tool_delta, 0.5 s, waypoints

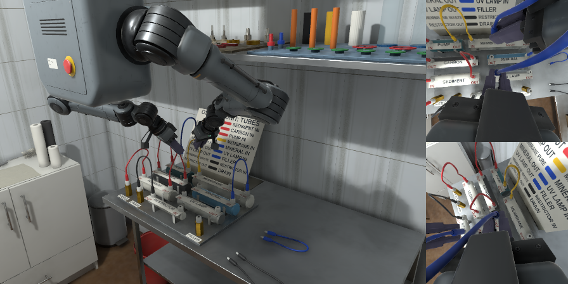R -76 500 1307, -36 75 55, 83 0 55, 12. L -152 495 1243, 48 82 32, 55 0 -83, 12. Base. Camera 1615, -1 35 94, 100 3 0

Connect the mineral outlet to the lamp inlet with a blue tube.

R424500587500500500488 L434500594500500500488 B500500500
